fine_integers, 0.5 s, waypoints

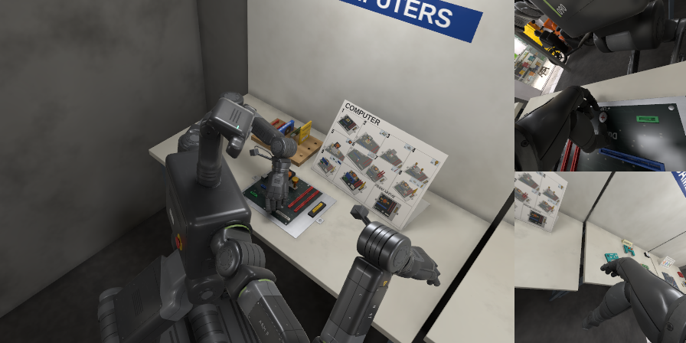R 340 -444 334, 0 0 -100, 100 0 0, 96, tips 15 -12 123, 21 106 124, 4 106 125, -13 107 122, -28 104 102. L 281 105 16, 0 0 -100, 57 82 0, 15, tips 17 -26 106, 17 -68 107, 6 -43 74, -10 -40 66, -22 -39 59. Base. Camera -128 -767 1110, 27 67 -69, 93 -37 1
34046,-44433,33389,-22198,-22199,8,9600,1493,-1203,12306,2112,10564,12424,395,10632,12533,-1255,10668,12163,-2815,10435,10223,28123,10500,1628,-9355,-29955,24,1503,1719,-2591,10614,1707,-6845,10750,618,-4342,7409,-969,-4013,6565,-2166,-3871,5938,0,0,0

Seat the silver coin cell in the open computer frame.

34040,-44425,33394,-22208,-22209,1,9600,1492,-1200,12307,2112,10562,12425,393,10631,12533,-1256,10665,12164,-2816,10434,10224,28049,10667,2266,-9356,-29953,25,783,1719,-3091,10615,1721,-6220,10757,618,-4348,7427,-970,-4003,6561,-2144,-3865,5936,-2,-3,0
